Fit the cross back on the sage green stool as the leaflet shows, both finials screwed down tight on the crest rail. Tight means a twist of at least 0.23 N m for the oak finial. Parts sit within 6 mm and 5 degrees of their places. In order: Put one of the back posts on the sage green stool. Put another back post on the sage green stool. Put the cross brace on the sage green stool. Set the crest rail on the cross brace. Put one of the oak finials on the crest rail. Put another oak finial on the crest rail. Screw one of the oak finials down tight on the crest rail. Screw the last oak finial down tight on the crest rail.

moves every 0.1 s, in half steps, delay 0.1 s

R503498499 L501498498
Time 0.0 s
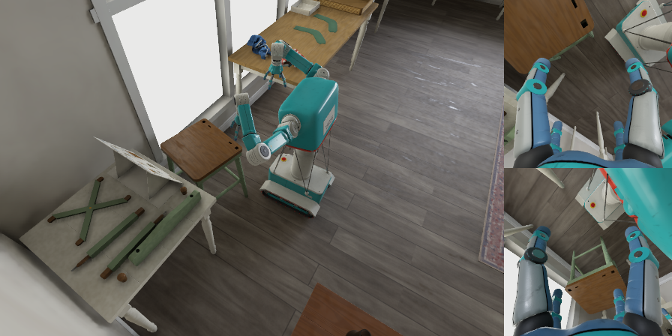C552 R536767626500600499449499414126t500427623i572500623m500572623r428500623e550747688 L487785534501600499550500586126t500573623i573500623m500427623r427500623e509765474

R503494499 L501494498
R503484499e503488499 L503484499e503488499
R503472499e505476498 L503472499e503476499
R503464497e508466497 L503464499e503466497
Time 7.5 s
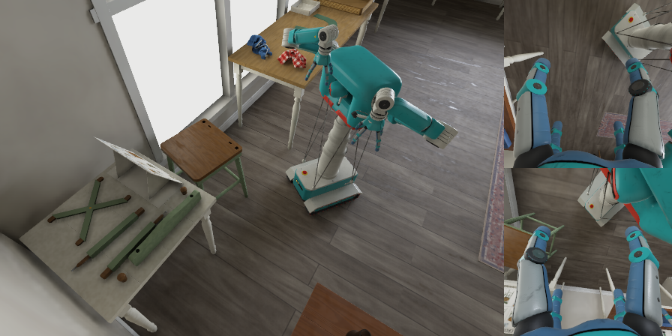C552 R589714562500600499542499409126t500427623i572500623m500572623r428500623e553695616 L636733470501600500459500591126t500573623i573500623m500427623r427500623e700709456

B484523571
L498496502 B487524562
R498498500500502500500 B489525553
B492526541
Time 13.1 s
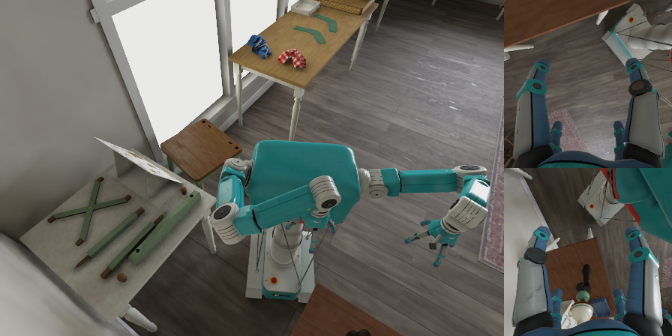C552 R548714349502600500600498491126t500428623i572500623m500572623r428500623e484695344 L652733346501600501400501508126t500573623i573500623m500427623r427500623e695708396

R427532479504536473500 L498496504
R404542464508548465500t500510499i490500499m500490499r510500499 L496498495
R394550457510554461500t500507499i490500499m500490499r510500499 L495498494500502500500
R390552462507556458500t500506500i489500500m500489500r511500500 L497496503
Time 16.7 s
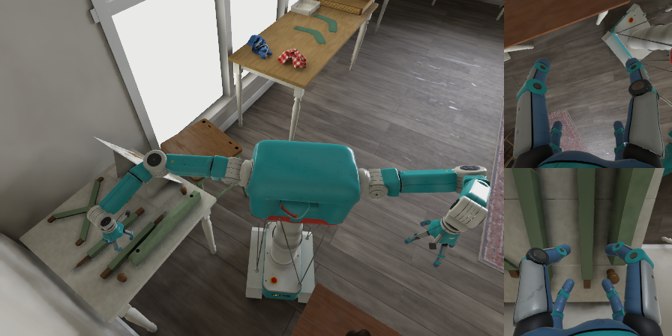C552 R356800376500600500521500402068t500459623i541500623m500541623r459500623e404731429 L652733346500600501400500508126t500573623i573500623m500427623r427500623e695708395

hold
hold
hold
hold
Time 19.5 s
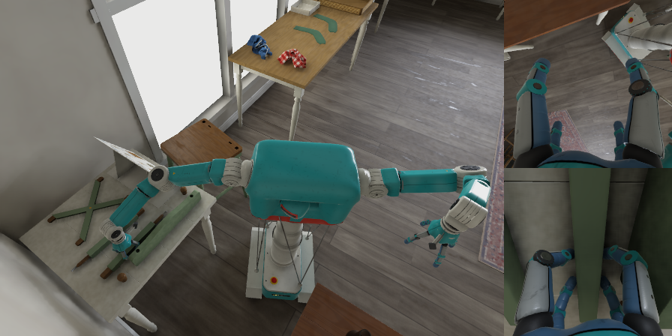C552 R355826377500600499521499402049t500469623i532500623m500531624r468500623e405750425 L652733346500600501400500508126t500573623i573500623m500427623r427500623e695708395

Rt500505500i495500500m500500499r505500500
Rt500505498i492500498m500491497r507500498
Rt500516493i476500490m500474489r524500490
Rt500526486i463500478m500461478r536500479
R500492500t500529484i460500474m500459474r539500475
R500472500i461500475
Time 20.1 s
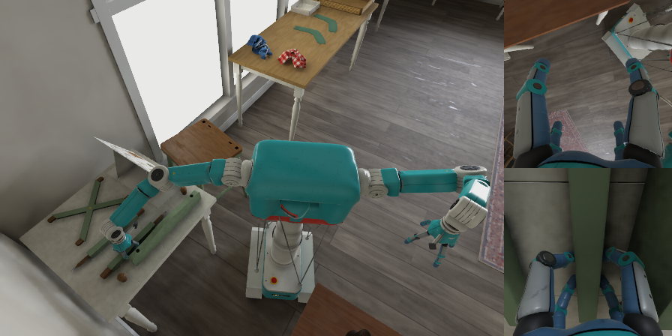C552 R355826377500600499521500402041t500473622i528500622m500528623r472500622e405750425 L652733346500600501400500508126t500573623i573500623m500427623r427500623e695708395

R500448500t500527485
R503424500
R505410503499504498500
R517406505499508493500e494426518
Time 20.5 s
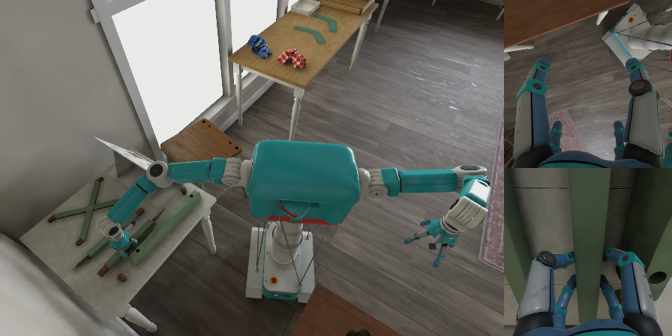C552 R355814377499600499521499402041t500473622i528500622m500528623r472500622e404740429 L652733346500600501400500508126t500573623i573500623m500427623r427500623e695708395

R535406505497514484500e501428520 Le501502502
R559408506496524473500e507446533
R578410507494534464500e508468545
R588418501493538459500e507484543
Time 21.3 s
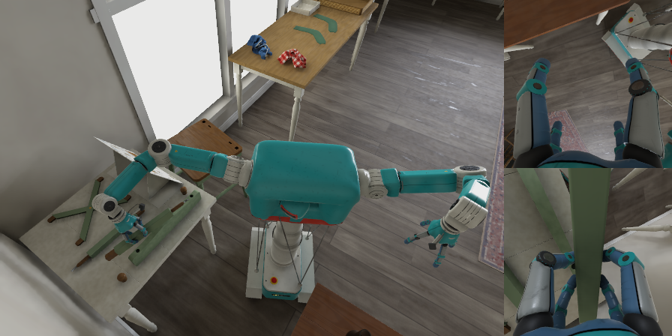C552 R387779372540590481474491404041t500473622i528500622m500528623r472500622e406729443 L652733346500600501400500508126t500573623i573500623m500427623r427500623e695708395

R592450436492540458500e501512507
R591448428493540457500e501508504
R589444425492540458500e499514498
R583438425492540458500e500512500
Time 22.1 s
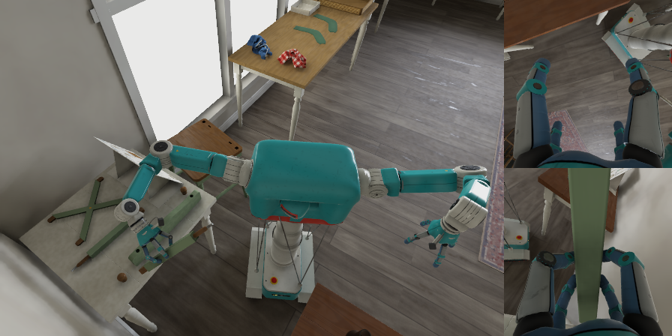C552 R423755342562554443428511432041t500473622i528500622m500528623r472500622e406732443 L652733346500600501400500508126t500573623i573500623m500427623r427500623e695708395

R553390457492532468500e498502491
R548392464492528471500e498488488
R542402469493526472500
R532424476495520478500
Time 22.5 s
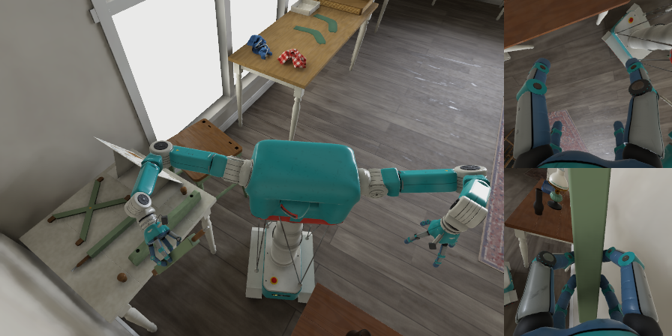C552 R436729331557533425418529451041t500473622i528500622m500528623r472500622e406728441 L652733346500600501400500508126t500573623i573500623m500427623r427500623e695708395

R521446485497512487500
R512472493498506494500
R504488499497502497500
hold
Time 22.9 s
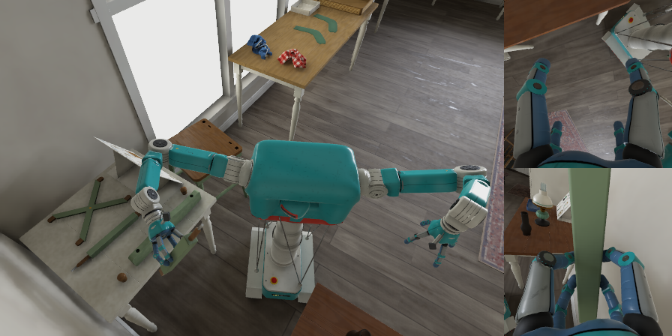C552 R441720328553527419417535457041t500473622i528500622m500528623r472500622e406725440 L652733346500600501400500508126t500573623i573500623m500427623r427500623e695708395

R498496501
hold
B499500495
B498500486
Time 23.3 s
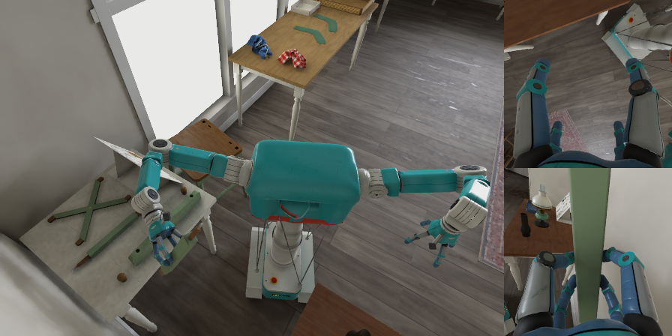C552 R441720328553526419417536457041t500473622i528500622m500528623r472500622e406726441 L652733346500600501400500508126t500573623i573500623m500427623r427500623e695708395

B496500473
R499496506 L500496503 B494500462
R498496504 B493499452
L499498499 B492498443
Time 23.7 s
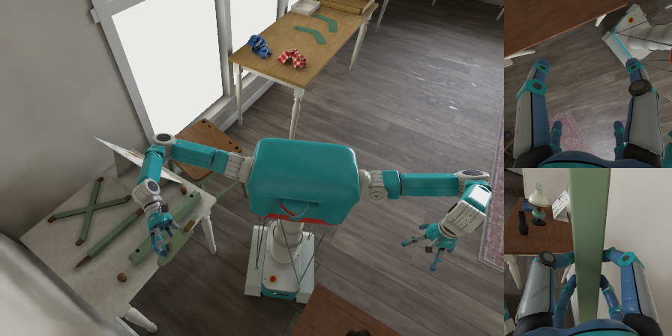C552 R434720339546526415414535464041t500473622i528500622m500528623r472500622e409726457 L646733340500600501401500516126t500573623i573500623m500427623r427500623e693708384

R499496501 B490498434
B489496427
R502496504500502500500 B489495421
B489494414
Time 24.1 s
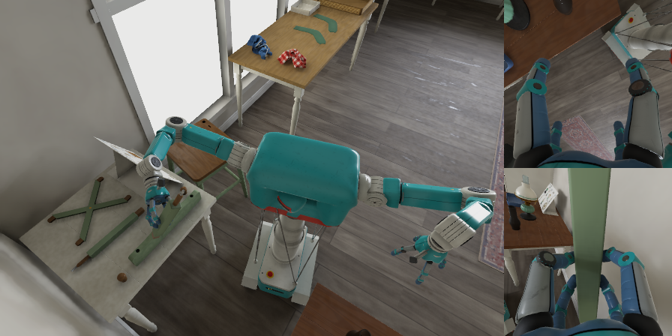C552 R423720366531526408409535479041t500473622i528500622m500528623r472500622e420726487 L632733329501600501406500533126t500573623i573500623m500427623r427500623e685708363

L498498499 B488493410
R501494503 B487492409
L500496500 B487490410
B488488410
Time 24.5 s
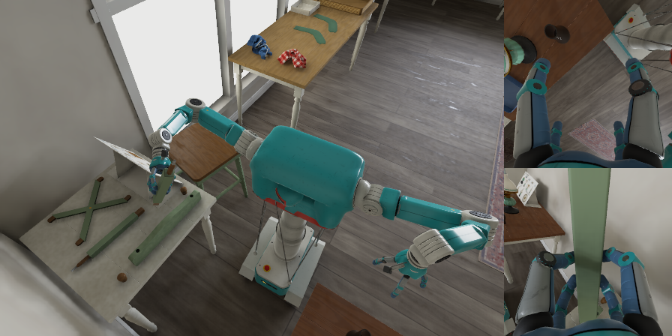C552 R416720399510526404407536500041t500473622i528500622m500528623r472500622e440726519 L612733318501600501415500553126t500573623i573500623m500427623r427500623e671707340

B488487415
B489486422
R502496499 B491484428
B493483438
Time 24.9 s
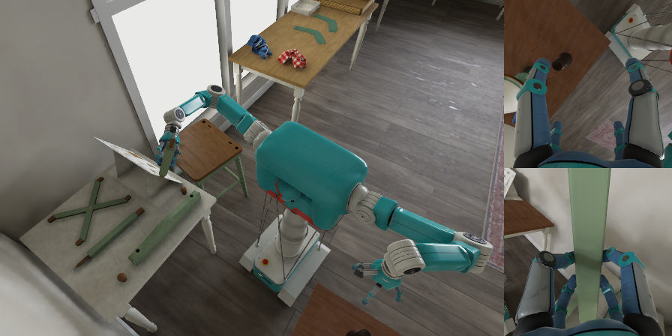C552 R416720426493526404408535516041t500473622i528500622m500528623r472500622e457726537 L595733313501600500425500567126t500573623i573500623m500427623r427500623e659707326

Rt500526486i462501475r538501475 L500498500 B494482452
R502496498 B496482463
B499481474
L500498500 B502480482
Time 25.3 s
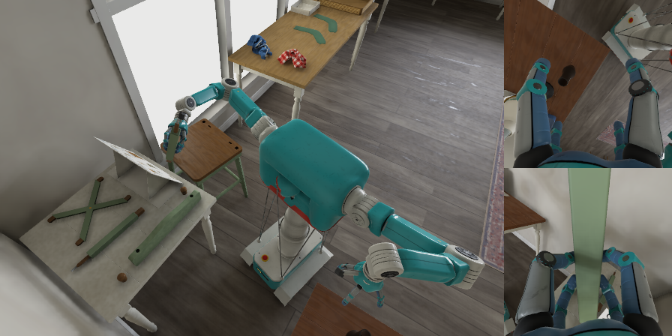C552 R418720444482526405410536527041t500473622i528500622m500528623r472500622e471726549 L583733311501600500433500575126t500573623i573500623m500427623r427500623e649708317

R498498498 L500498500 B503480486
R502494498500498500500 B504480486
B505480481
B506479478
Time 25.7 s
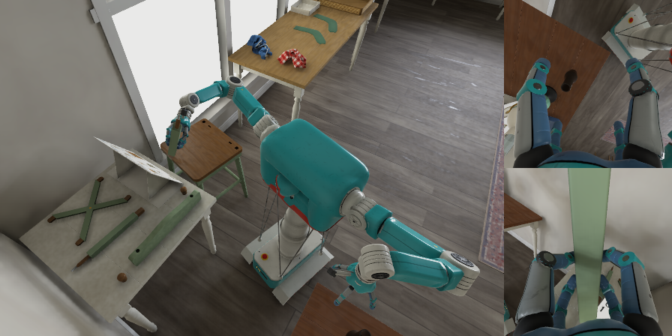C552 R419720452477526406412535531041t500473622i528500622m500528623r472500622e479726555 L577733310501600500438500578126t500573623i573500623m500427623r427500623e641708311

B506479474
Ri462501476r538501475 B507479471
Ri462501476r538501475 B507478466
R500498502i462501476r538501475 B508477462
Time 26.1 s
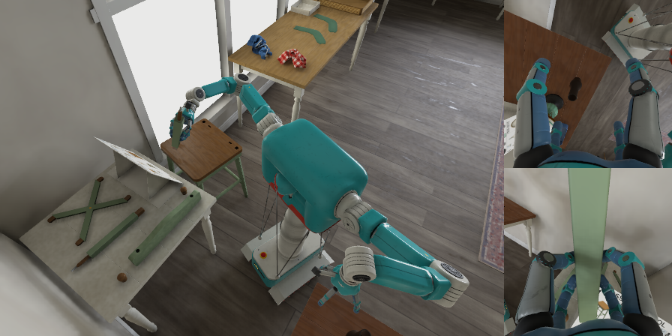C552 R421720465468526409415535540041t500473622i528500622m500528623r472500622e491726562 L563733308501600500446500584126t500573623i573500623m500427623r427500623e627708302

Ri462501476r538501475 B508476457
Ri462501476r538501475 L498498500 B509476453
Ri462501476r538501475 B509475451
Ri462501476r538501475 B509474450
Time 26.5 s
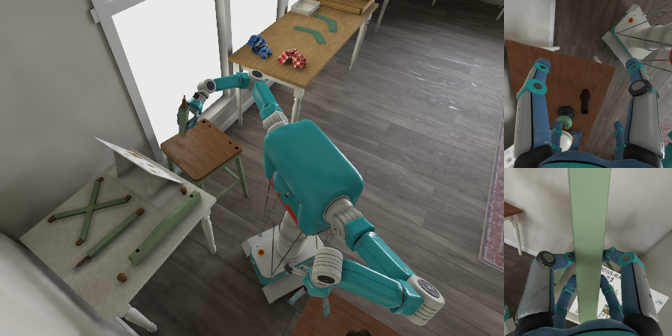C552 R425720483455526414422535552041t500473622i528500622m500528623r472500622e507726568 L544733307501600500458500591126t500573623i573500623m500427623r427500623e608708294

R500496502i462501475r538501474 B508473449
Ri462501475r538501474 B508471447
Ri462501476r538501475 B509470444
Ri462501476r538501475 B509469440
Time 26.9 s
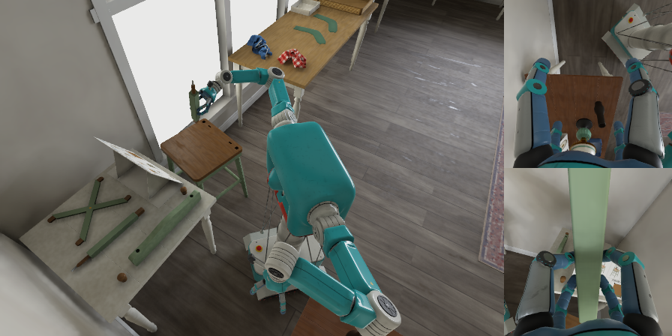C552 R437720511437526427436535568041t500473622i528500622m500528623r472500622e539726575 L512733312501600500480500598126t500573623i573500623m500427623r427500623e567708283

Ri462501476r538501475 B509468438
Ri462501476r538501475 B509467437
Ri462501476r538501475 B509464436
R500498503i462501476r538501475 B508463433
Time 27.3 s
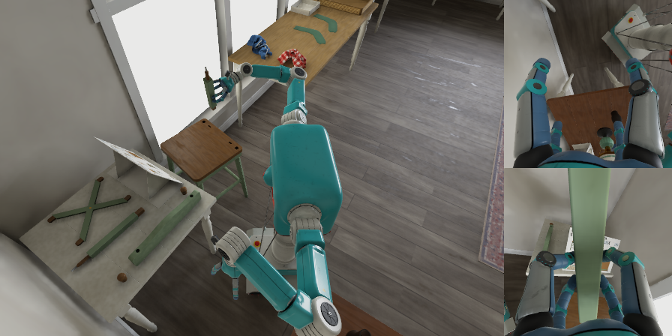C552 R455720535421526444454535581041t500473622i528500622m500528623r472500622e570726573 L481733324501600500504500600126t500573623i573500623m500427623r427500623e527708283

Ri462501476r538501475 B508462432
R501496499500502500500i462501476r538501475 L501496499 B508460435
Ri462502476r538501475 B507458435
Ri462502476r538502475 B506457434
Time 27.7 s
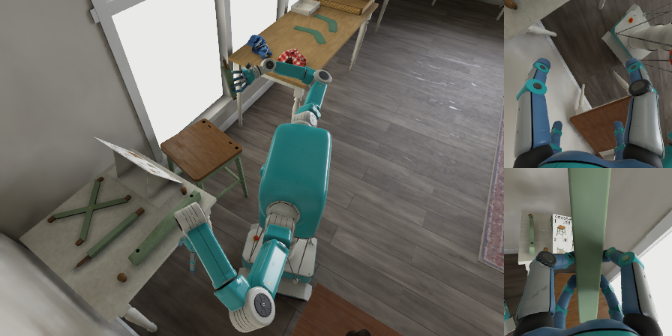C552 R479720556410526466477536590041t500473622i528500622m500528623r472500622e601726563 L451733345501600499529500596126t500573623i573500623m500427623r427500623e485707294

Ri462502475r538502474 B507455437
Ri462502475r538502474 L500498500 B506453438
Rt500526487i462502476r538502475 B505452438
Ri462502476r538502475 B505450440
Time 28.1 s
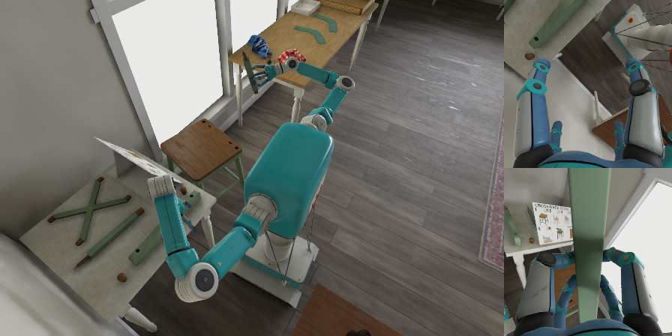C552 R507720569404526490500536593041t500473622i528500622m500528623r472500622e627726546 L428733373501600499552500586126t500573623i573500623m500427623r427500623e449707314

Ri462502475r538502474 B505448445
Ri462502475r538502474 B504446447
Ri462502475r538502474 B504445450
Ri462502476r538502475 B505443455
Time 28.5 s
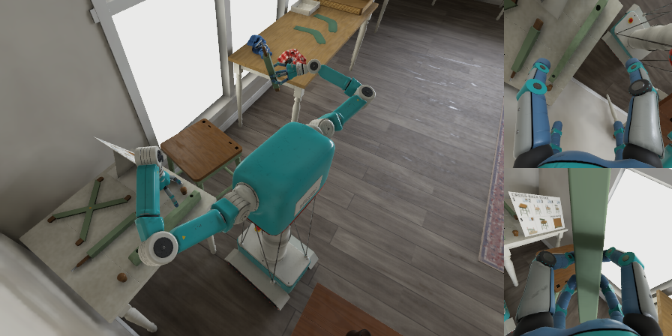C552 R535720575404526511520536591041t500473622i528500622m500528623r472500622e646726527 L414733401500600499570500572126t500573623i573500623m500427623r427500623e422707338

Ri462502475r538502474 B506441460
Ri462502475r538502474 L502498500 B508440462
Ri462502475r538502474 B510439468
Ri462502475r538502474 B510438473
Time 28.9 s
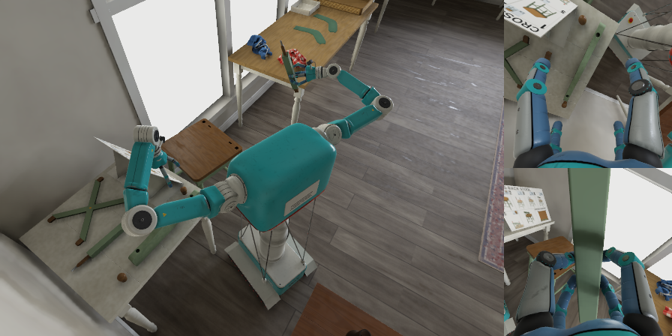C552 R558720574408526528536536586041t500473622i528500622m500528623r472500622e658726508 L409733423500600499581500559126t500573623i573500623m500427623r427500623e406708360

R498496500500498500500i462502475r538502474 B510438478
R500494498i462502475r538502474 B509437483
Ri462502475r538502474 B508437489
Ri462502476r538502475 L500496498 B507436494
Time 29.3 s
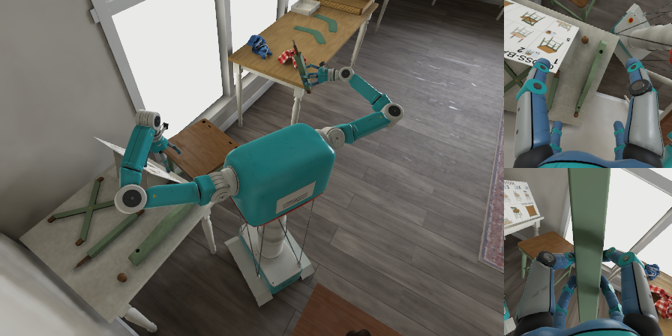C552 R571720573411526537545536582041t500473622i528500622m500528623r472500622e662726499 L406733440500600499587500549126t500573623i573500623m500427623r427500623e398708374

Ri462502475r538502474 B506435500
Ri462502475r538502474 B506435506
R498496500i462502475r538502474 B505434512
Ri462502475r538502474 L501498496
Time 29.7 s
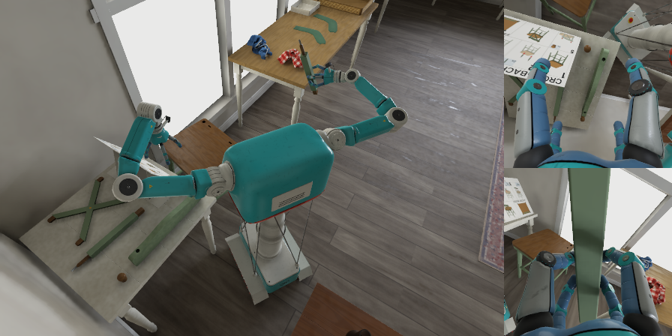C552 R578720572413526543550536579041t500473622i528500622m500528623r472500622e664726494 L405733450500600499590500544126t500573623i573500623m500427623r427500623e393708383

Ri462502475r538502474
Ri462502475r538502474
R504498498i462502476m500461475r538502475 L500496502
Ri462502475r538502474
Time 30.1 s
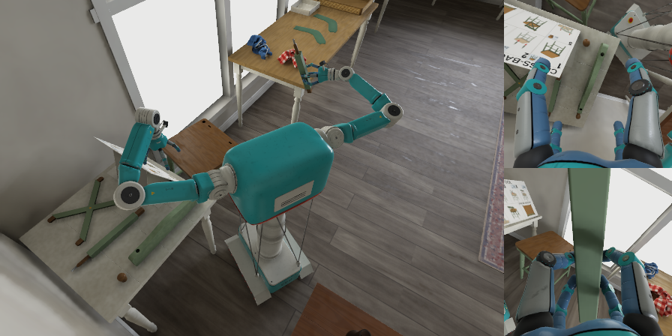C552 R570720574411526538545536582041t500473622i528500622m500528623r472500622e662726500 L405733442500600499587500549126t500573623i573500623m500427623r427500623e396708376

Ri462502475r538502474
Ri462502475r538502474
R498494500i462502475r538502474 L500498498
R500494498i462502475r538502474
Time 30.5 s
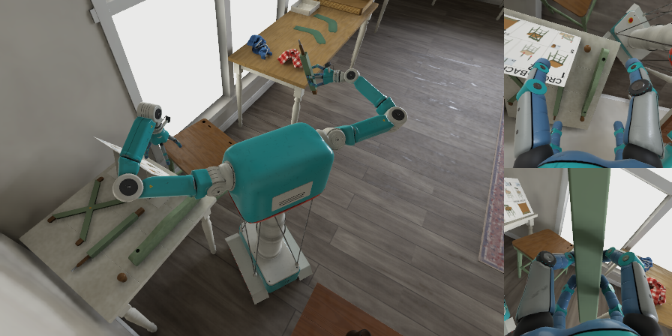C552 R575720574412526540548536580041t500473622i528500622m500528623r472500622e663726498 L405733447500600499589500546126t500573623i573500623m500427623r427500623e395708380

Ri462502475r538502474
R494502503500500504500i462502475r538502474 L498502500502496498500t500493500i493500500m500507500r507500500 B501500496
R483514508499502510500i462502475r538502474 L492508505505486493500t500488500i488500500m500512500r512500500
R465526514496502519500i462502475r538502474 L485514508509474487500t500488500i488500500m500512500r512500500
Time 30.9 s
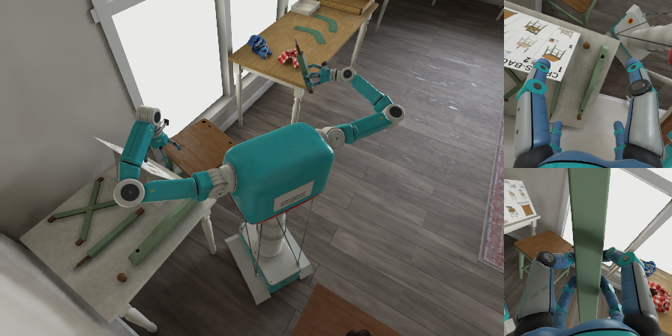C552 R572721575411524539546537581041t500473622i528500622m500528623r472500622e663726498 L405734445501600500587499549125t500569624i569500624m500431624r431500624e395710379

R449532512497502525500i462502475r538502474 L482518500512466483500t500491500i489500500m500511500r511500500
R438540525495502527500i462502475r538502474e483520542 L478524504512462483500t500494500i489500500m500511500r511500500
R439544527495504529500i462502475r538502474 L479524506512460481500t500495500i489500500m500511500r511500500e494556487
R440544523495506529500i462502475r538502474 L478522502514458478500t500495500i489500500m500511500r511500500e502546480
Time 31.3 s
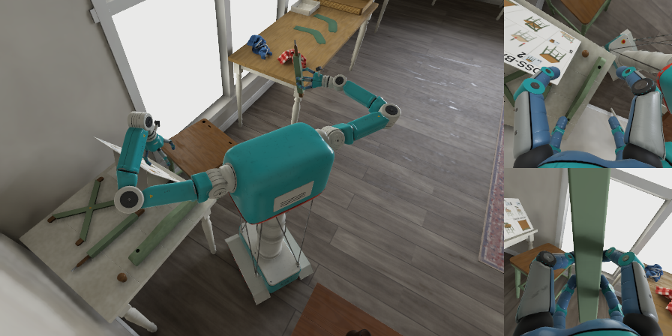C552 R561730580409509540540547579041t500473622i528500622m500528623r473500622e659732507 L401739446513599511570483570099t500557624i555500624m500445624r445500624e393722377

R438544517495504529500i462502475r538502474 L478520500516458478500t500494500i490500500m500510500r510500500e505546477
R427554510493508531500i462502475r538502474 L472522499517456474500t500493500i496500500m500504500r504500500e507556477
R412562504489514531500i462502475r538502474 L466522498518450466500t500492500i496500500m500504500r504500500e514556466
R400564487485520530500i462502475r538502474e435586545 L456520487518444462500t500498500i499500500m500501500r501500500e518560464
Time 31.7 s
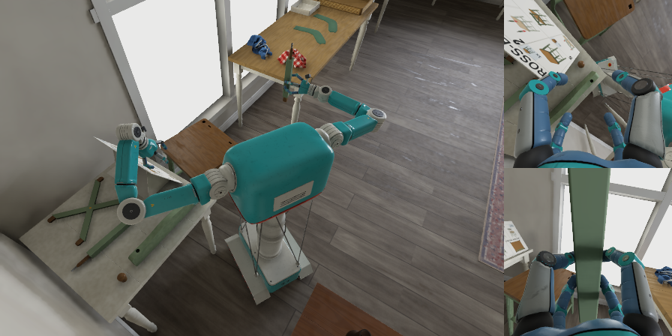C552 R548739584411492544533558575041t500473622i528500622m500528623r473500622e653749516 L397743447523594526543466584083t500551624i545500623m500455623r455500624e394731372

R400562469483524526500i462502475r538502474e431560548 L445516472516442460500t500495500i486500498m500514498r514500498e525564467
R405558458482528520500i462502475r538502474e420564543 L430522463510438461500t500499500i498500500m500502500r502500500e525550469
R407564456479528514500i462502475r538502474 L415534455496432462500t500496500
R406560452481526508500i462502475r538502474 L410544449482430468500
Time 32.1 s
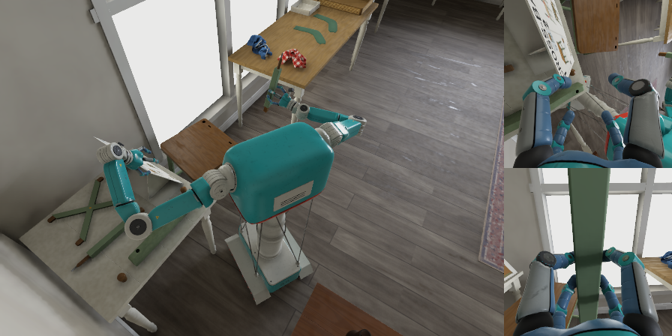C552 R523756579425483564533574559041t500473622i528500622m500528623r473500622e630773528 L382749441532580551482453586071t500546624i539500623m500461623r461500623e400745363

R406560450482526504500i462502475r538502474 L412554449475430475500i503500500m500497500r497500500
R406560450484524502500i462502475r538502474e371598476 L414560447470434479500
R406562452486520498500i462502475r538502474e373586461 L420564444466434484500
R409564459491512493500i462502475r538502474e394554465 L425564440464434488500
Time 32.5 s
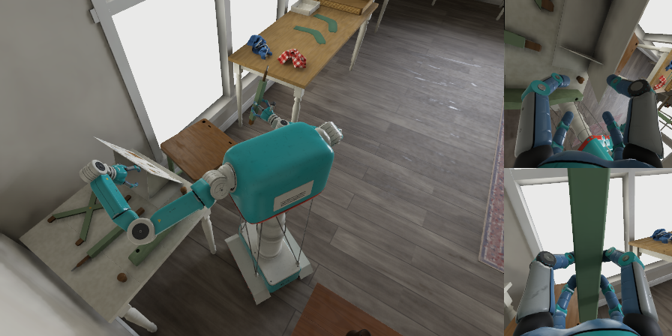C552 R502772569439490578540582542041t500473622i528500622m500528623r473500622e602793524 L362763430521585548432478570073t500544624i543500623m500457623r457500623e402743360

R410568471499500486500i462502475r538502474e418526483 L429562435465436490500
R414572485504488481500i462502475r538502474e439506498 L432558431463438494500
R419574497508480479500i462502475r538502474e455494511 L438556424459438496500
R438568501508480481500i462503475r538502474 L443552420460438498500
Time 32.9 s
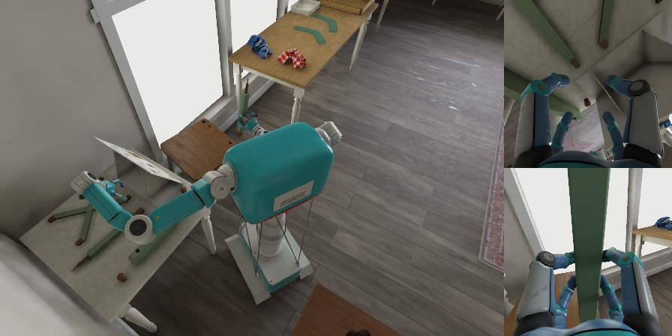C552 R482788564436497577548577543041t500473622i528500622m500528623r473500622e587796523 L345777415508595530405498532073t500544624i543500623m500457623r457500623e401737360

R462562502507486487500i462503475r538502474 L447550419460440500500
R482554500503492494500i462503475r538503474 L457552432466450502500
R496546500i462503475r538503474 L469556455476466503500
R500530500i462503475r538503474 L483554474486482501500
